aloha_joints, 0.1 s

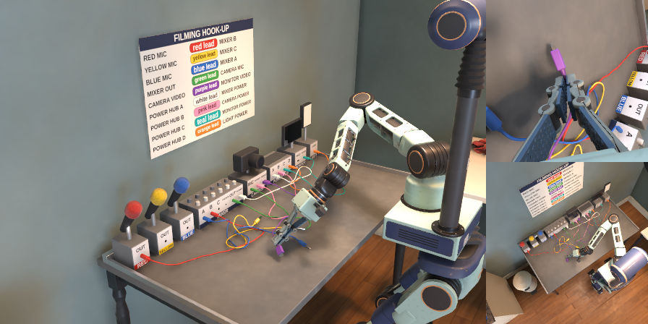R joints 34 76 71 143 -145 49 -17, 391 304 47, 42 57 -71, 31 65 70, 2. Torso joints 333. Base. Camera -370 1453 899, 57 -73 -39, -79 -61 -3
[0.601, 1.329, 1.241, 2.493, -2.533, 0.856, -0.299, 0.02, 0.333, 0.000, 0.000, 0.000]

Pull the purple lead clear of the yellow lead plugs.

[0.590, 1.389, 1.196, 2.497, -2.626, 0.894, -0.282, 0.00, 0.333, 0.000, 0.000, 0.000]
